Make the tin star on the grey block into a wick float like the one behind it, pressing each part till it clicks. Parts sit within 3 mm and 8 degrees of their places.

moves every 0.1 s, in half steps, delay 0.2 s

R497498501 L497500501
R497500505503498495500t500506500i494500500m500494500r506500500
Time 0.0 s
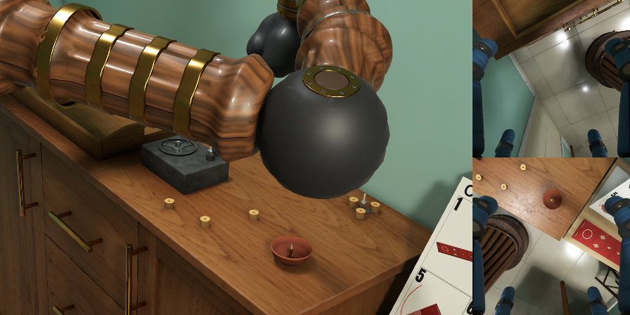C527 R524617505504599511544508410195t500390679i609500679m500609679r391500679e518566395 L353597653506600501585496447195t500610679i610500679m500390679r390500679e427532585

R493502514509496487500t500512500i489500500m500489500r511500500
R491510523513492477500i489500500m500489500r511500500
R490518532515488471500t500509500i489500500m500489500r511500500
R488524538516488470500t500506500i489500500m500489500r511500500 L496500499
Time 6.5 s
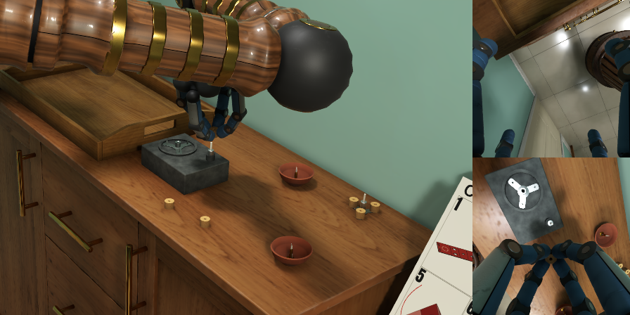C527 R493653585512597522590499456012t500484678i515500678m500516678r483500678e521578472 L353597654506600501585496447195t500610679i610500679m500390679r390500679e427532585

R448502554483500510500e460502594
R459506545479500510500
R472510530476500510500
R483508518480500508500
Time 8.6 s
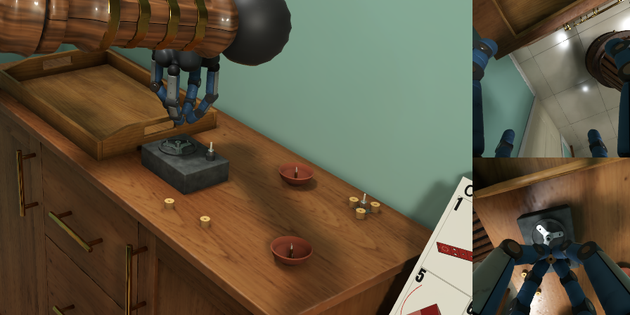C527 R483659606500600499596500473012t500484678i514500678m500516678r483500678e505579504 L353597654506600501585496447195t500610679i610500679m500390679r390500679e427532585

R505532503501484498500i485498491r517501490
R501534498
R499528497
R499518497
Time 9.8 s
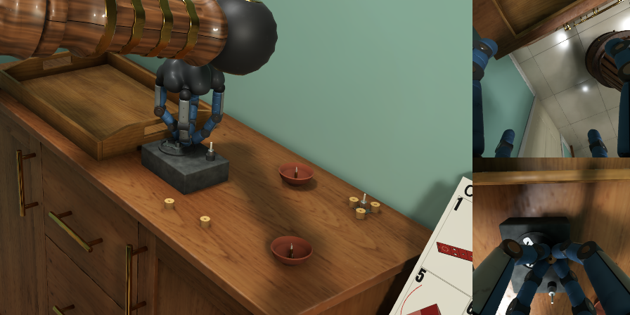C527 R485671608500600500599500489012t500484678i514500678m500516678r483500678e502583506 L353597654506600501585496447195t500610679i610500679m500390679r390500679e427532585

Rt500499500i501500500m500501500r499500500
Rt500499500i501500500m500501500r499500500
Rt500498499i502500499m500502499r498500499
Rt500498499i502500499m500502499r498500499
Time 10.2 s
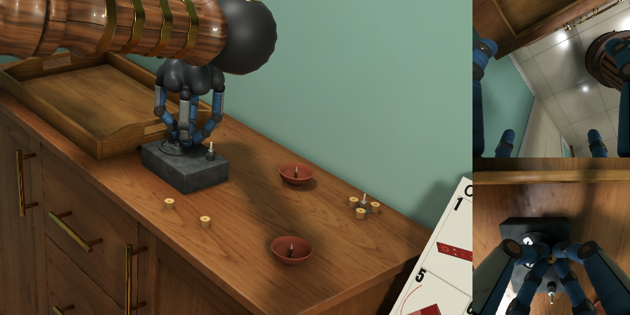C527 R484671608500600500599500489016t500483678i516500679m500518678r482500679e502583506 L353597654506600501585496447195t500610679i610500679m500390679r390500679e427532585

hold
Rt500499500
R499496497t500499501i503500501m500501501r499500501
R501482496t500498501i503500501m500502501r499500501
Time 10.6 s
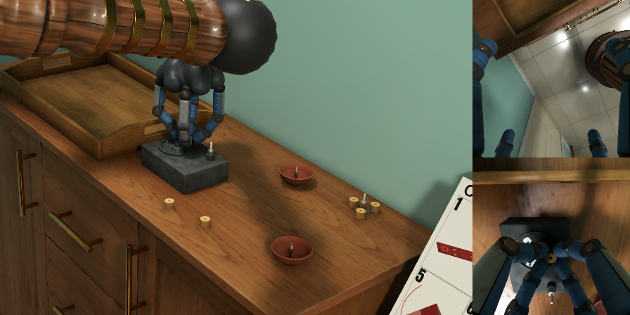C527 R485671608500600500599500489019t500481677i518500678m500519677r480500678e502583506 L353597654506600501585496447195t500610679i610500679m500390679r390500679e427532585

R500470493i503500501
R500476493m500501501
hold
Ri501500500
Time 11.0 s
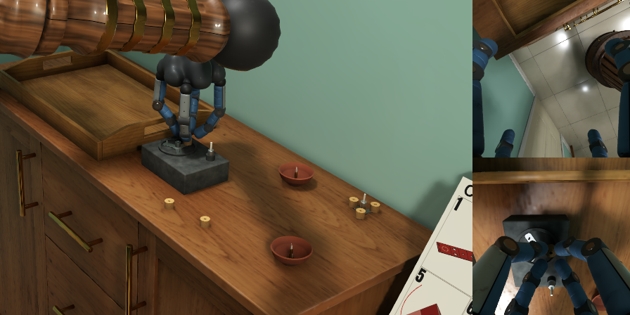C527 R485667608500600500599500489022t500479678i521500679m500521678r479500679e503581506 L353597654506600501585496447195t500610679i610500679m500390679r390500679e427532585

hold
Rt500502500i497500500m500497500r502500500
Rt500504500i495500500m500495500r504500500
Rm500495500r505500500
Rt500504501i495500500m500494500r505500500
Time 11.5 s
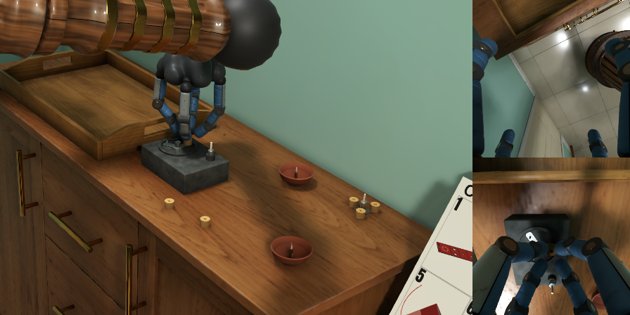C527 R485667608500600500599500489019t500480678i520500679m500520679r480500679e503581506 L353597654506600501585496447195t500610679i610500679m500390679r390500679e427532585

Rt500504501i495500500m500494500r505500500
Rt500504500i495500500m500494500r505500500
Rt500506500i494500500m500494500r505500500
Rt500506500i494500500m500494500r505500500
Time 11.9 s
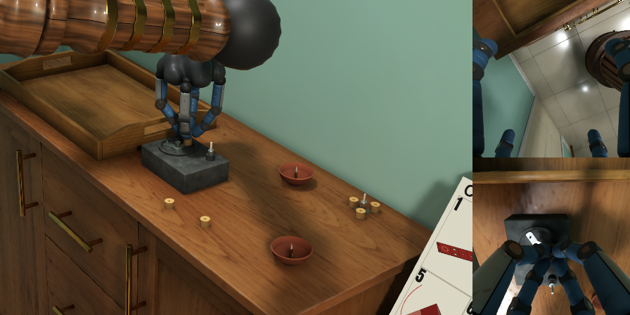C527 R485667608500600500599500489008t500485679i514500679m500513680r486500679e503581506 L353597654506600501585496447195t500610679i610500679m500390679r390500679e427532585

Rt500505500i494500500m500493499r506500500
Rt500506499i493500499m500494498r507500499
R499500497t500506497i492500496m500491496r507500497
R499508497t500508496i490500495m500490495r509500495
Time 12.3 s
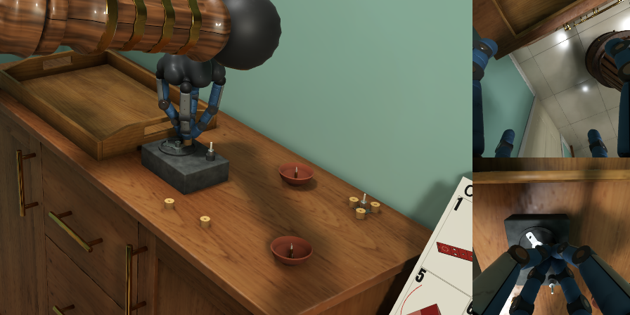C527 R485667608500600500599500489003t500488681i512500681m500511681r488500681e503581506 L353597654506600501585496447195t500610679i610500679m500390679r390500679e427532585

R498516499
R498518499m500490495
R498524496t500511494i484500491m500484491r515500492
R498524496t500516491i478500486m500477486r521500487
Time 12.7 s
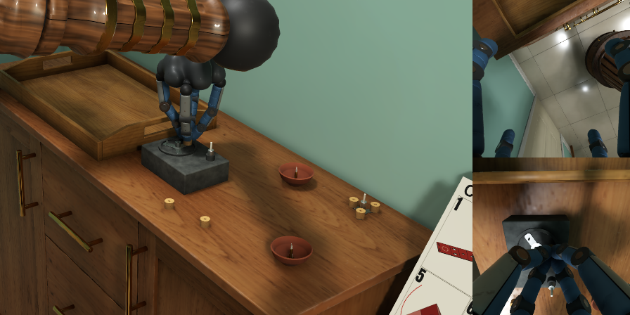C527 R485668608500600500599500489001t500490680i511500681m500511681r489500681e503582506 L353597654506600501585496447195t500610679i610500679m500390679r390500679e427532585

Ri477500486m501476485r522500486
hold
hold
R498500496m501477486
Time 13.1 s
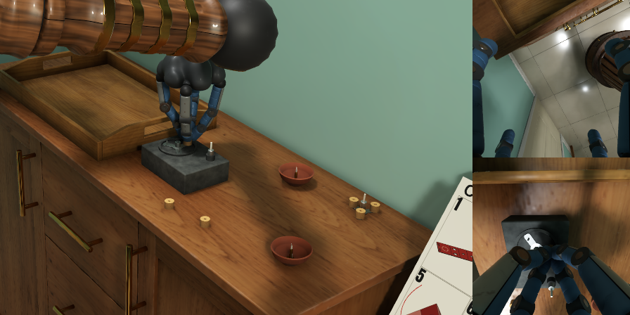C527 R485668608500600500599500489000t500491680i510500680m499510681r489500680e503582506 L353597654506600501585496447195t500610679i610500679m500390679r390500679e427532585

R498478492502500501500t500508494i486500491m501486490r514500491
R501458477509500497500t500495498i501500496m500502496r499500496e529492462
R507450454517500492500t500486499i512500498m500513498r488500498
R514462434524498490500i513500499m500513499r488500499
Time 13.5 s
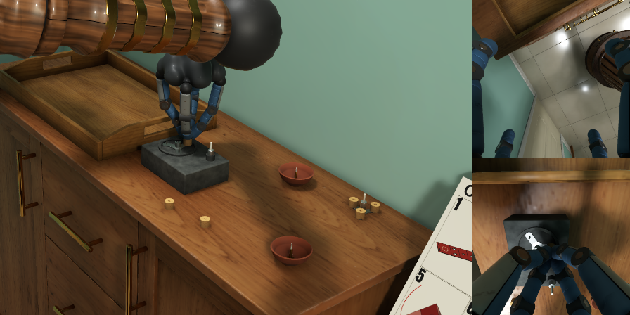C527 R485664607501600503599499489002t500489679i511500680m500511680r489500679e506581502 L353598655506600501585496447195t500610679i610500679m500390679r390500679e427532585

R517476422529498486500
R515488418530498484500
R515496418530498482500
R514502420527498482500e529526384
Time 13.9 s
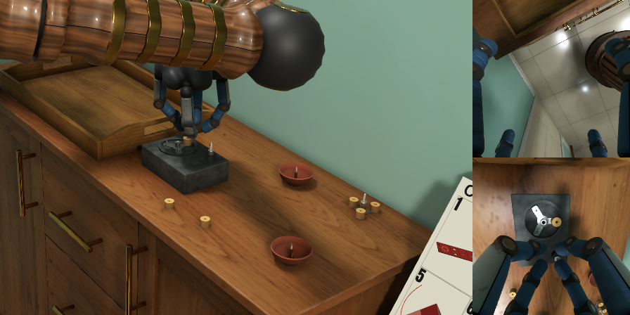C527 R489658592512596524599490489026t500477679i523500679m500523679r477500678e518580478 L353597653506600501585496447195t500610679i610500679m500390679r390500679e427532585

R513504421523498484500
R514506423513498487500
R514508423500498493500
R518510425484498501500
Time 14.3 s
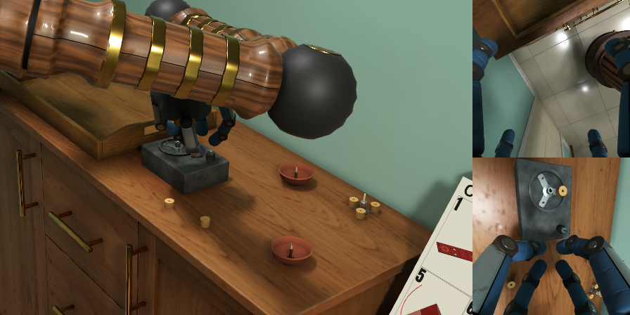C527 R492659575523589540597480489027t500477679i524500679m500524679r477500679e523584455 L353597654506600501585496447195t500610679i610500679m500390679r390500679e427532585

R518514428474498509500
R518520432468498515500
R516522438466498518500
R515522450466498521500e502488508
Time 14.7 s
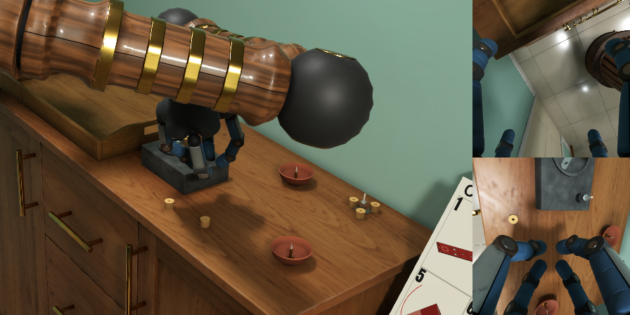C527 R496663559518595527598484493027t500477679i524500679m500524679r477500679e525579446 L353597654506600501585496447195t500610679i610500679m500390679r390500679e427532585

R510520464469498520500
R504516476473498518500
R502512487480498515500
R501506496489498509500
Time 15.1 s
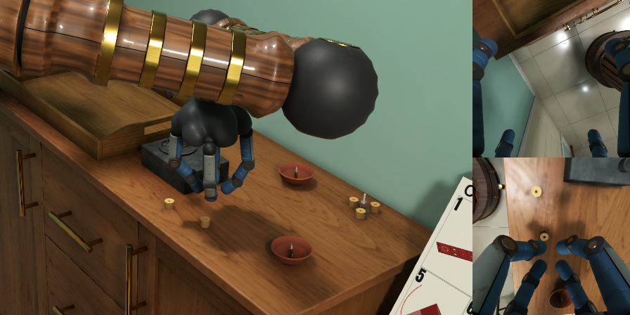C527 R498668549504600505600497497027t500477679i524500679m500524679r477500679e526577447 L353597654506600501585496447195t500610679i610500679m500390679r390500679e427532585

hold
hold
hold
R488530507
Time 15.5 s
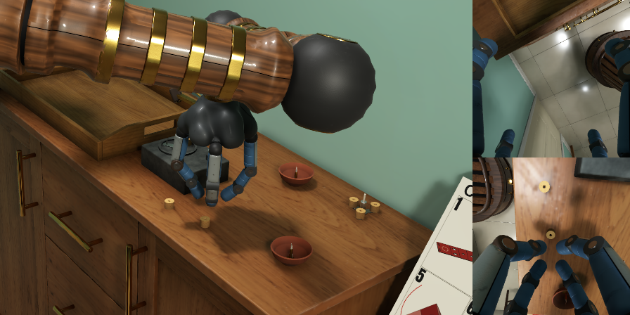C527 R499668549499600500600501498027t500477679i524500679m500524679r477500679e525577449 L353597654506600501585496447195t500610679i610500679m500390679r390500679e427532585

R481560514498500499500
R485562511
R494546505
R497532498
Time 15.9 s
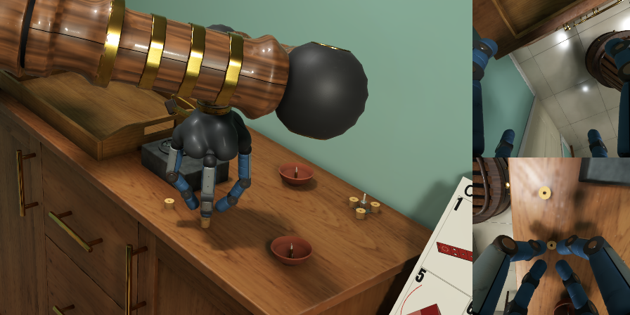C527 R496678551500600499600500498027t500477679i524500679m500524679r477500679e524582454 L353597654506600501585496447195t500610679i610500679m500390679r390500679e427532585

R498518496
R499508497
hold
hold
